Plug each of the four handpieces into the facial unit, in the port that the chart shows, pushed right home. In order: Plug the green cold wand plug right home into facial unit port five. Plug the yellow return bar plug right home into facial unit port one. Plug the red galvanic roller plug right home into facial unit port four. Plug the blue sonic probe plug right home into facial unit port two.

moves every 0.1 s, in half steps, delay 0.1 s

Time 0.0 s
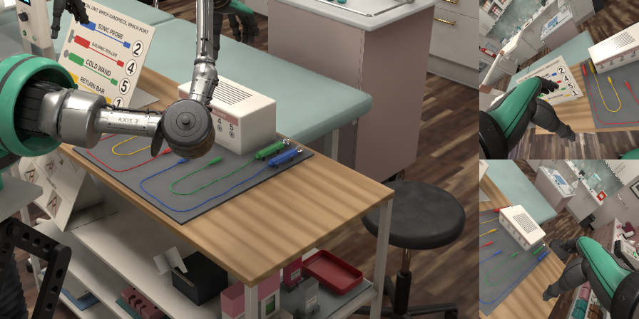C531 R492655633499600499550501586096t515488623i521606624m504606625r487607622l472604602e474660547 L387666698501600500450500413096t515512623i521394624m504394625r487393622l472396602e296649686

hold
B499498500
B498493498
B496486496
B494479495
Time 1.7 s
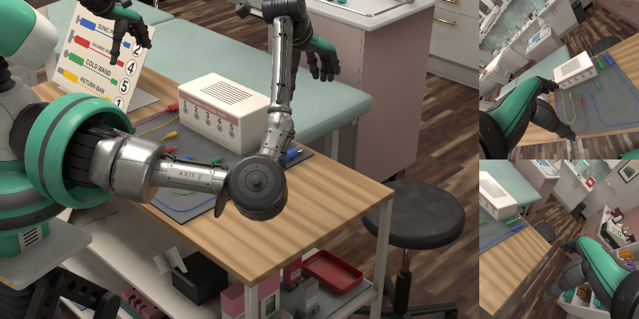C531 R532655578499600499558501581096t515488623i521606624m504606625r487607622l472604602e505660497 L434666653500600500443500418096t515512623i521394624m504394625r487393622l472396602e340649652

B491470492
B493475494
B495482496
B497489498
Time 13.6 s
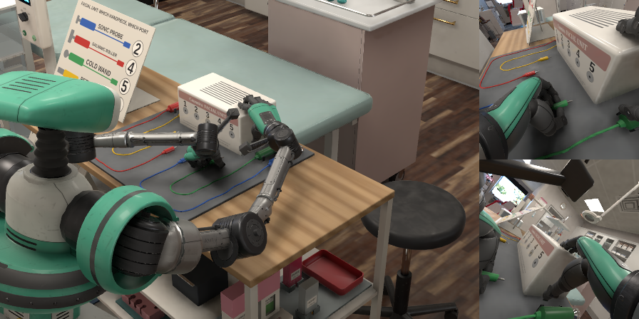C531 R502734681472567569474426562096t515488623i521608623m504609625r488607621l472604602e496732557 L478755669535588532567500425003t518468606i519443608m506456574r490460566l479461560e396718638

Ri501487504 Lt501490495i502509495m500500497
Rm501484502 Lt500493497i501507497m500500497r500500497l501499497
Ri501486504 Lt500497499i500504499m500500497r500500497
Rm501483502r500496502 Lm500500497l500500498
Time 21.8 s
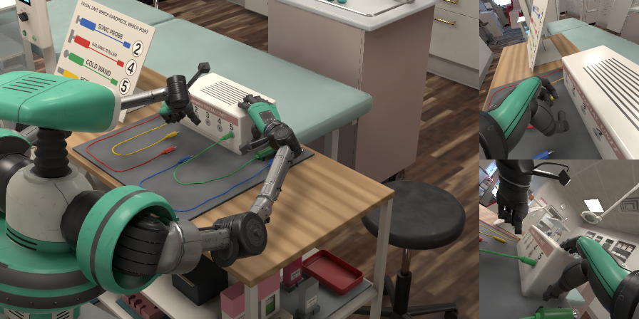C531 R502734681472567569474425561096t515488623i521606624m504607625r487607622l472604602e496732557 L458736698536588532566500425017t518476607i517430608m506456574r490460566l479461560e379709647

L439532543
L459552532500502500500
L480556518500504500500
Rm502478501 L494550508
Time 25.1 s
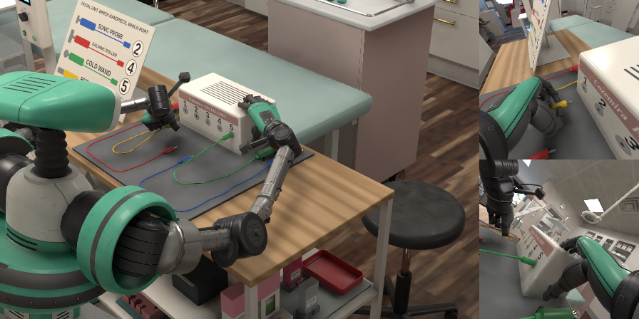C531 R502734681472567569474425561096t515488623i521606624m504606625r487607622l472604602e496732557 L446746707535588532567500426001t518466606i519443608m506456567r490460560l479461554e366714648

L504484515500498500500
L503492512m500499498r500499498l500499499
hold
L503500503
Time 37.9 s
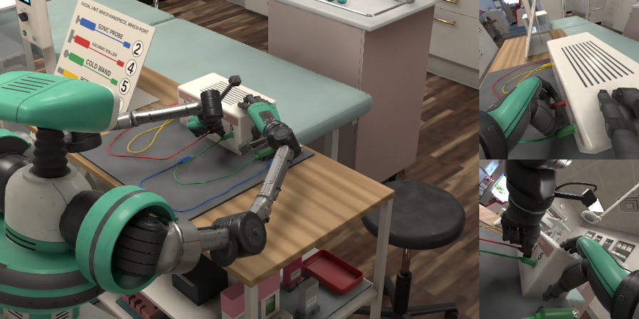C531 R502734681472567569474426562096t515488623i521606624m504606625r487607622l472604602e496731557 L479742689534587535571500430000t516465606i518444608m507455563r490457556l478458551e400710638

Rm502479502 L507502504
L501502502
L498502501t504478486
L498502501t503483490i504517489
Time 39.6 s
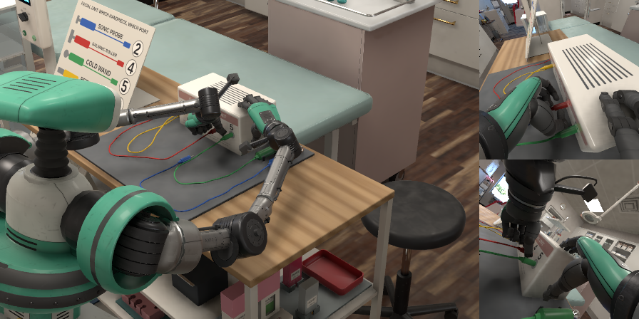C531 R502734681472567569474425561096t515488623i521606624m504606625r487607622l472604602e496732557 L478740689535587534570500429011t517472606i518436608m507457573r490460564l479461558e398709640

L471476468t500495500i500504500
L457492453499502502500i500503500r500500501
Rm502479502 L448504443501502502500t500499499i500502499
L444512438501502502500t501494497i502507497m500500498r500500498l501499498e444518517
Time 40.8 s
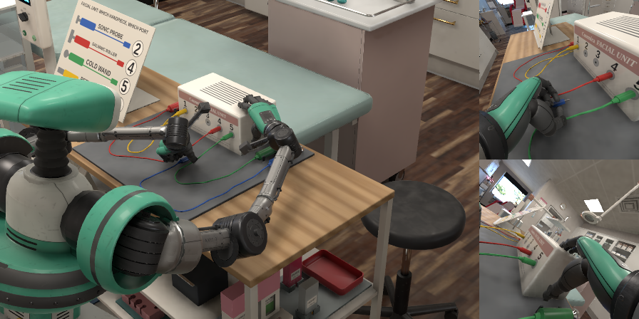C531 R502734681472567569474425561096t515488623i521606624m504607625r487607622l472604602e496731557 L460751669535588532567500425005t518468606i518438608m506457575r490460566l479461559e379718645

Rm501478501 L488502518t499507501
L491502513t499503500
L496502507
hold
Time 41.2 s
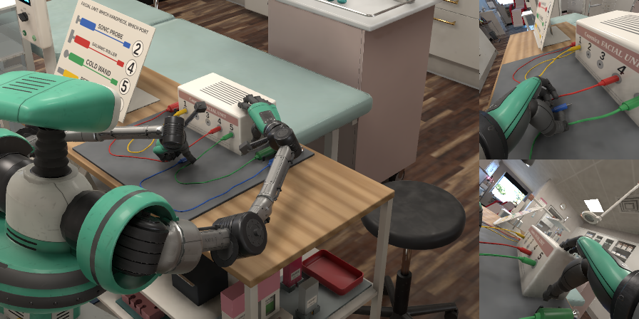C531 R502734681472567569474425561096t515488623i521606624m504606625r487607622l472604602e496731557 L458751672535588532567500425017t517476607i517431608m506457575r490460566l479461559e376718645

hold
hold
L502508501t500499500i500501500
L502516501
L502520501t500496499i500503499m500500499r500500499l500500499
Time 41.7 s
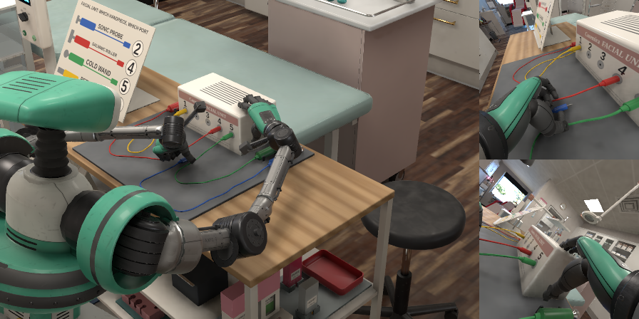C531 R502734681472567569474425561096t515488623i521606624m504606625r487607622l472604602e496731557 L458752672535588532567500425017t517476606i517431608m506457575r490460566l479461559e376718645

L502516501t500498500i500502500m500499500r500500501l501500500
Ri501485503 L502514501t500496500i500505500l500500501
L502512501r500500501l500500501
Rm501479501 L502510501t500497500i500505500
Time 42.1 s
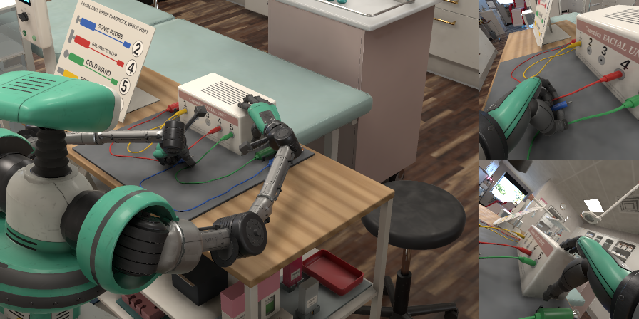C531 R502734681472567569474425561096t515488623i521606624m504606625r487607622l472604602e496731557 L458755672535588532567500425013t517473606i517434608m506456574r490460566l479461560e376720645

L501510502t500497500i501505500
L501510504t500497500i501505500
Lt500496500i501505500
Lt499496500i500505500
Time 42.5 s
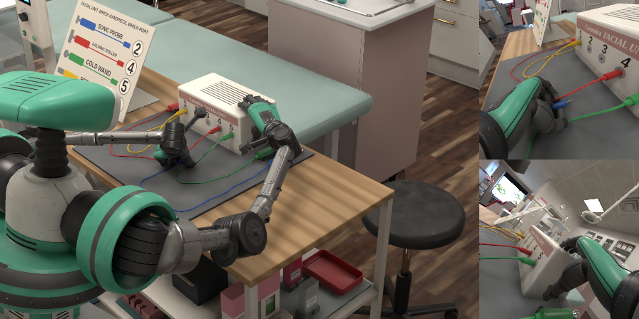C531 R502734681472567569474425561096t515488623i521606624m504606625r487607622l472604602e496731557 L458755671535588532567500425008t518471606i518440608m507456574r490460567l479461560e376720645

Lt499496500i500505500
Lt499496500i500505500
Lt499498499i500502499
Ri500486504 Lt499494497i501506497m500501498r500500498l500500498
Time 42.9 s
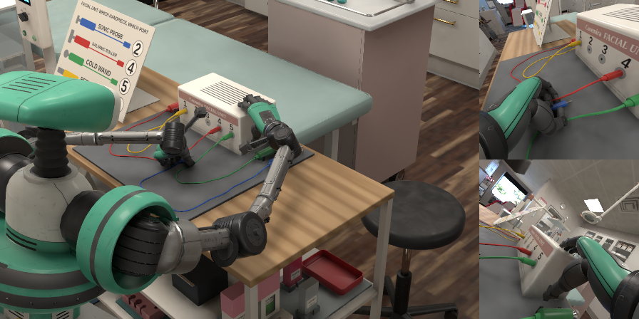C531 R502734681472567569474425561096t515488623i521606624m504606625r487607622l472604602e496731557 L458755672535588532567500426003t518468607i518443608m507456574r490460566l479461560e376720645

L502504501t500489495i502510494m500500497r500500497l501500497
L502494499t500489495i502511494m500500497r500500497
Rm502479501 L509482494i502511494m500500497r500500497l501499497
L515472488t500492497i501508497m500500497r500500497e517484502
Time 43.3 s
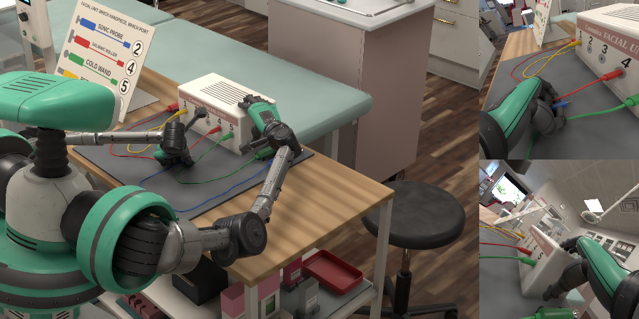C531 R502734681472567569474425561096t515488623i521606624m504606625r487607622l472604602e496732557 L458755671535588532567500425001t518466606i519444607m507456572r490460564l479461557e376720645

L515458488t500495498i501505498m500500497r500500497l500500498e519478503
L511444495m500500497r500500497l500500498e516474504
L500440516498498501500i501506497m500500497l500500498e503472505
L488444540m500500497r500499497l500499498
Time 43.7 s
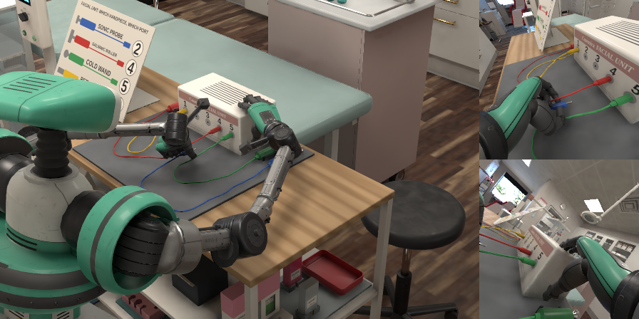C531 R502734681472567569474425561096t515488623i521606624m504606625r487607622l472604602e496732557 L460746669535588532567501425001t517466607i518444609m507456568r490460560l479460555e379716645

L478466568
L472490584m500500497l500499498
L471500588t501494497i502507496m500499498r499499498
L474502581t501493496i502508495m500499498
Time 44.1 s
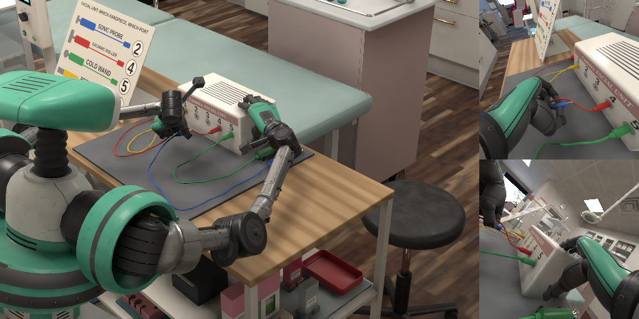C531 R502734681472567569474425561096t515488623i521606624m504606625r487607622l472604602e496731557 L456738681535588532567500426001t517466607i518444609m507456565r490459558l479459552e375712647

L484508572t501491496i502509495r500499499l500499499e483492505
Rm501480501 L493514562t501490495i501510494r500498499e494494502
L508520546t501489495i501511494e508500500
L516522529t502488494i502512493
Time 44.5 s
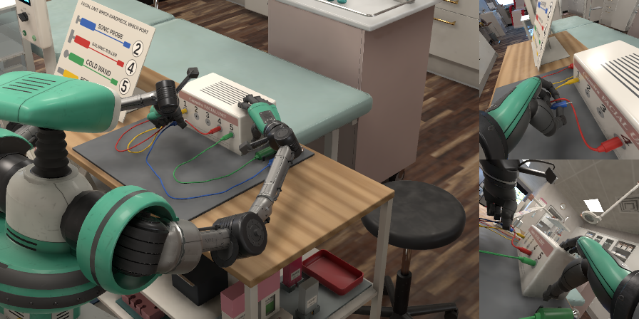C531 R502734681472567569474425561096t515488623i521606624m504606625r487607622l472604602e496732557 L452739697534588532567500426002t517466607i519444608m507455563r490458556l478458551e371711648

L517520518t501490495i502510494
Rm501479501 L511512512t501493497i502507496
L506508507t500494497i501506497
L503504503
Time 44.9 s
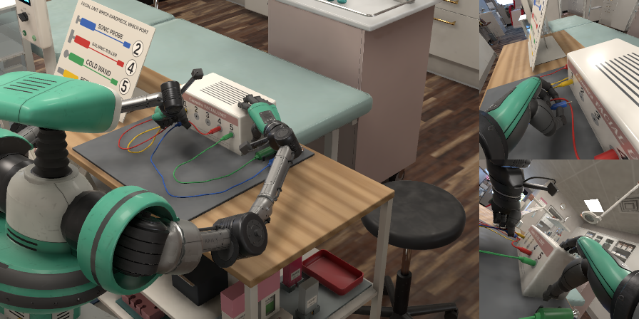C531 R502734681472567569474425561096t515488623i521606624m504607625r487607622l472604602e496732557 L455743701535588532567500426001t517466607i519444608m507455563r490457556l478458551e374711647

Lt501494497
hold
L502502501500498500500
hold
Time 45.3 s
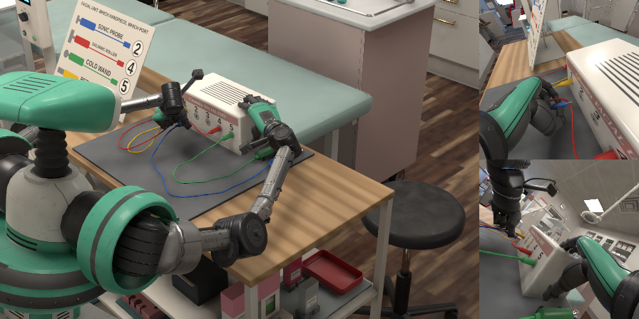C531 R502734681472567569474425561096t515488623i521606624m504606625r487607622l472604602e496732557 L455743701535588532567500426002t517466607i518444609m507455563r490457556l478458551e375711647

L503502503500500500500
hold
hold
hold
L507500511499494502500
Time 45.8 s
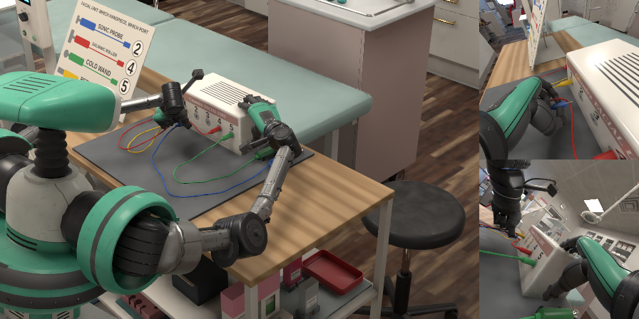C531 R502734681472567569474425561096t515488623i521606624m504606625r487607622l472604602e496732557 L455743701535588532568500426002t518466607i518444609m507455563r490457556l478458551e375711647

L513498519497490505500
L517498518497492505500
L516500514497496503500
Rm501479502 L514502513498498501500
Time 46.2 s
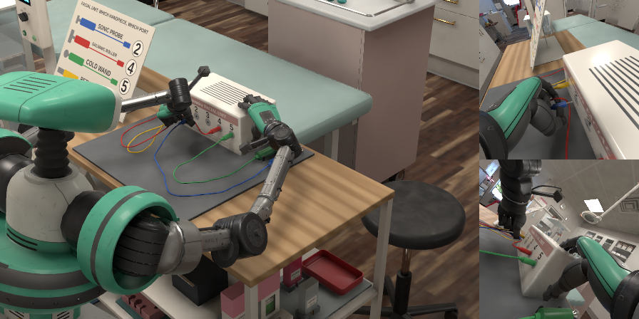C531 R502734681472567569474425561096t515488623i521606624m504606625r487607622l472604602e496732557 L457742704531589532571501430002t518466607i518444609m507455563r490457556l478458551e380710646

L511502512
L511502512
L511502510
hold
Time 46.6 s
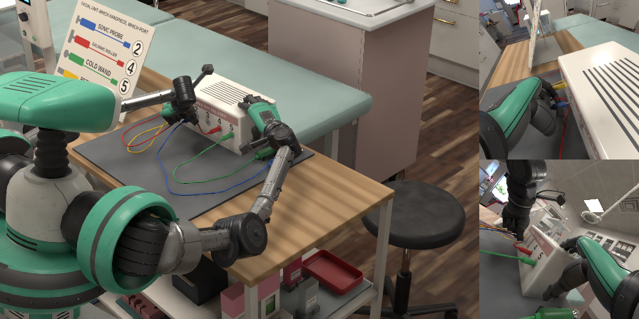C531 R502734681472567569474425561096t515488623i521606624m504607625r487607622l472604602e496732557 L459742706531590532572500430002t517466606i518444609m507455563r490457556l478458551e384710646

Lt501493497i502508496
Lt501492496i502509495
L503504505t501491496i502510495
L505504505t502489495i502511493
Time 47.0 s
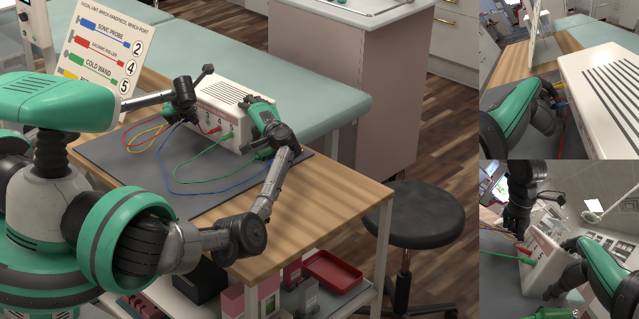C531 R502734681472567569474425561096t515488623i521606624m504607625r487607622l472604602e496732557 L459742706531590532572501430001t517466606i519444609m507455563r490457556l478458551e384710645

Rm502479501 L508504506t503483491i503517489m500500501r500501501l501501501
L515504509t504477485i503522483
L519502509
Ri501485503 L520502511r500499499
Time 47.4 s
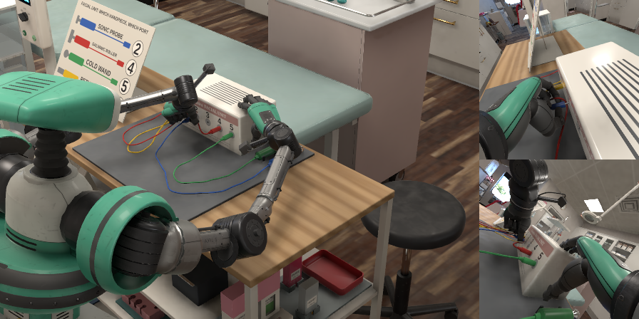C531 R502734681472567569474425561096t515488623i521606624m504607625r487607622l472604602e496732557 L461742707531590532572500430001t515465606i519445609m507455563r490458557l479459552e385709645

L518504512m500500499l500499499
L520504511
L520504511
hold
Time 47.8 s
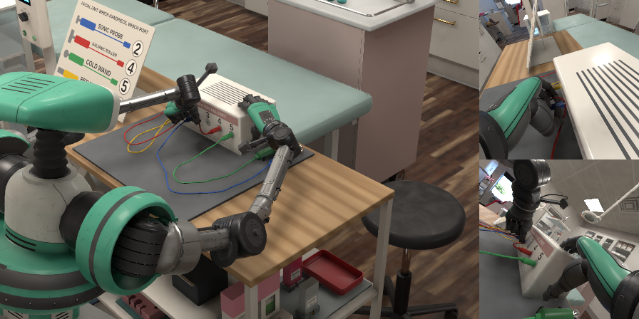C531 R502733681472567569474426562096t515488623i521605624m504606625r487607622l472604602e496732558 L462742708530590532572501431000t514465606i518444608m507455563r490457556l478458551e388709644

hold
L508504506
L501502504
L499502502
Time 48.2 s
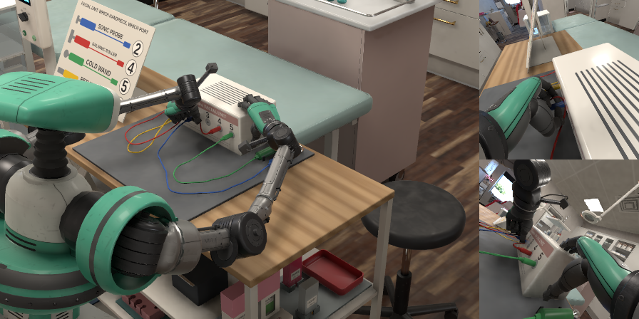C531 R502733681472567569474426562096t515488623i521605624m504606625r487607622l472604602e496732557 L462742708531589532572500431000t514465606i518444609m507455563r490457556l478458551e388709644

Ri501486504 L498502501t506478486
L501502502t505483491i504516489m500501503r500501502l500501501
Rm501480502 L503502505t503495498i501503496m500501506r500502506l501502505
L503502505t502503500i499493499m500502508r500501506l500501506
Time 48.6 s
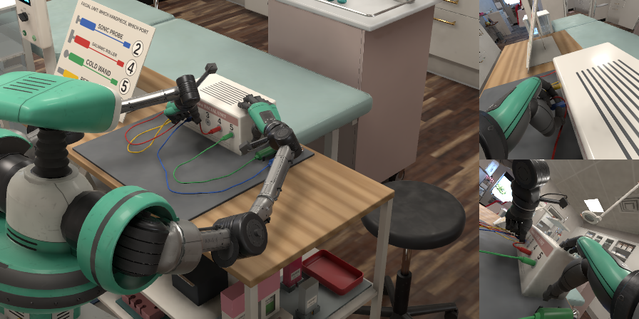C531 R502734681472567569474425561096t515488623i522606624m505606625r487607622l472604602e496732557 L462742707531590532572500430000t515465606i518444609m507456564r490458557l478458551e387709645

Lt502505501i499492499m499500506r500502508l501502507
Lt502505501i499492500m499500505r500501505l500501504
Lt501504501i499494500m499500505r500501503l500501503
Lt501501500m500499505l500500501
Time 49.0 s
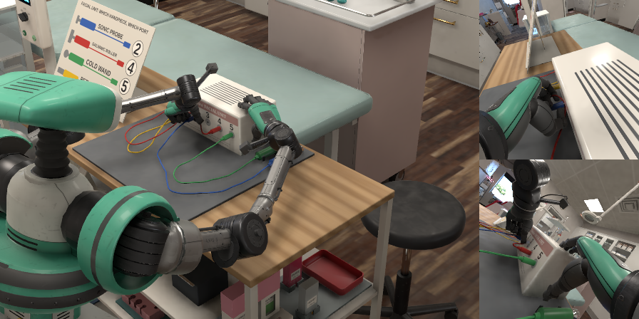C531 R502734681472567569474425561096t515488623i522606624m505607625r487607622l472604602e496732557 L462742708531590532572501430008t517470607i518436608m506457572r490460565l479461559e387709645

Ri500485503m501479501 Lm500499505
Lt500498499i500500499m500499502
Ri499485503 Lt500495498i501504498m500500498r500500499l500500499
Lt500494497i501506497r500500498l500500498
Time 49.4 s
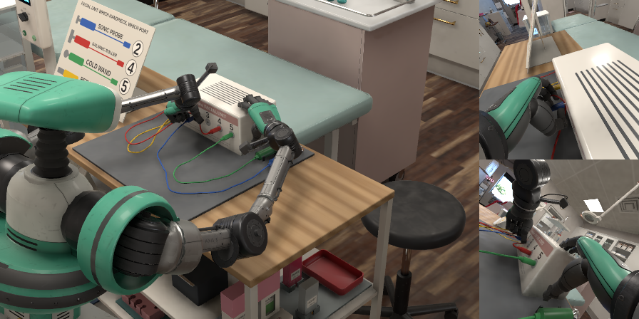C531 R502734681472567569474425561096t515488623i522606624m505607625r487607622l472604602e496732557 L462742708531590532572501430009t518470606i517435608m506456575r490460566l479461559e387709644

Rm500479502 L500496500t500499499i500502499
Ri500486504 L498488499t499508502i499492501r499500500l501500500
L495476495t498514502i498486501m500500501r500500502l500500502
L494468491t497514501i498486500r500500502e489482505
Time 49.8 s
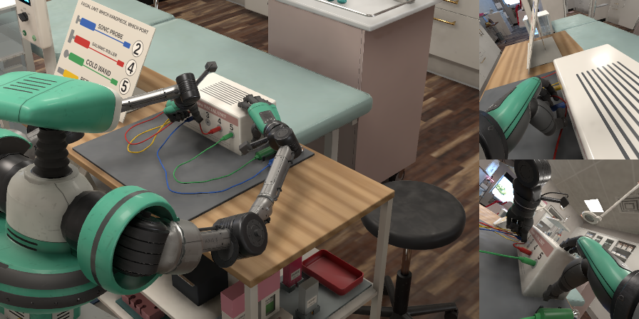C531 R502734681472567569474425561096t515488623i521606624m504607625r487607622l472604602e496732557 L461741707531590532572501430012t517472606i518434608m506456573r490460564l479461558e387709645

L494470491t499509500i498489500m500500501l500500501
L497480495t500501500i499497500
Rm501479501 L501494498t500504502i499497502
Lt499508508i499494509
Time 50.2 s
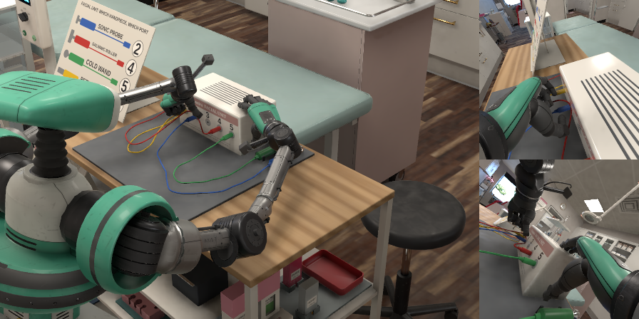C531 R502734681472567569474425561096t515488623i521606624m503607625r487607622l472604602e496731557 L460735705531589532572501430028t516482607i516422608m506456574r490460566l478461560e385706646

Rm502479501 Li499495508
Li500497505
hold
hold
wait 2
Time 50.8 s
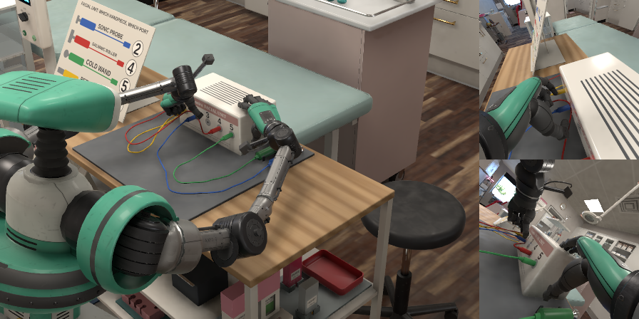C531 R502734681472567569474425561096t515488623i521606624m504606625r487607622l472604602e496732557 L460735705531590532572500430039t515490615i515416616m506456574r490460566l479461560e385706646

Lt500498498i500502497
L503502503500502500500t501492491i501507491
L503504503t502488492i502511492
L501504504502502499500t502489494i502511495
L501506504t501491498i501510499
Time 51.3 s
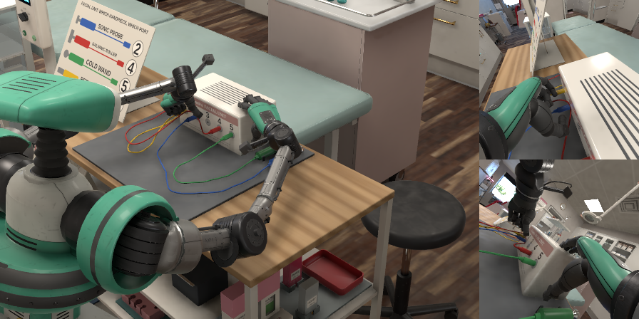C531 R502734681472567569474425561096t515488623i521606624m504606625r487607622l472604602e496731557 L460735705531589532571501430025t516481607i517425608m506456574r490460566l479461560e385706646

L503508505499502498500t501491500i500505500
L505508505499502498500i501505500
L503508505t500497500i500502500
L503510503502502499500t500502499i501507498m500500499r500500499l500500499
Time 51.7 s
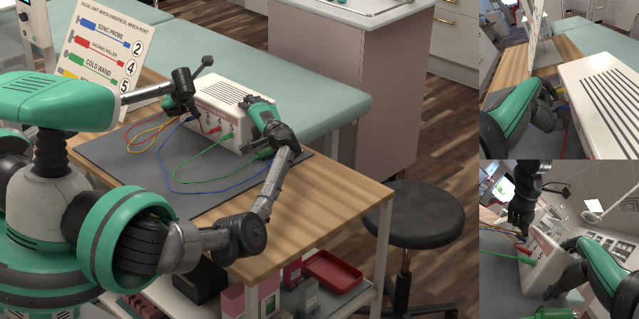C531 R502734681472567569474425561096t515488623i521606624m504606625r487607622l472604602e496731557 L460736706533589532570500429011t517471607i518433608m506456574r490460566l479461560e384707646

L503510503502504499500t500504500i500502500m501500500r500500501l501500500
L503508503t500499500m500500501
L503506505500502500500t501491497i501507497m500500499r500500499l500500499
L503504503499502498500t500499500i500500501m499500500r499500500l500501500
